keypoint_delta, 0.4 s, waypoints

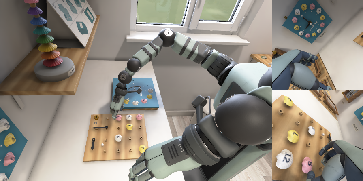R -52 625 495, 0 100 0, -41 0 -91, 29, tips 13 11 91, 13 68 91, 5 37 63, -8 34 56. L 65 338 124, 0 100 0, 98 0 19, 81, tips 13 10 103, 18 -89 104, 3 -89 105, -11 -90 102. Base. Camera 672, 4 67 74, 100 -7 0

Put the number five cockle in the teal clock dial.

R500530500499501500500501500t500500500i500501500m500500500r500500500 L500500500 B500500500
